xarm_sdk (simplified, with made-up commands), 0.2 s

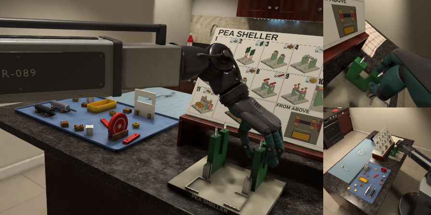R 677 -266 105, 10 -3 -99, 30 -95 6, 23, tips 16 28 121, 20 67 123, 5 66 123, -12 81 119, -28 87 105. Base. Camera 88 -548 381, 67 69 -29, 73 -68 7
arm.set_servo_cartesian([677.5, -266.5, 105.3, 176.7, -5.1, 17.7])
arm.set_gripper_position(209)
arm.move_thumb(16.2, 28.4, 121.3)
arm.move_index(20.0, 66.8, 122.7)
arm.move_middle(4.8, 65.9, 123.0)
arm.move_ring(-12.0, 81.3, 119.5)
arm.move_little(-28.1, 87.4, 104.9)
base.move(0.0, 0.0, 0.0)

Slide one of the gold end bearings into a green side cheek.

arm.set_servo_cartesian([677.5, -266.0, 106.4, 176.7, -5.1, 17.7])
arm.set_gripper_position(265)
arm.move_thumb(15.8, 25.0, 121.2)
arm.move_index(21.0, 69.6, 122.7)
arm.move_middle(4.9, 69.0, 122.5)
arm.move_ring(-12.7, 82.7, 119.5)
arm.move_little(-28.1, 88.1, 104.3)
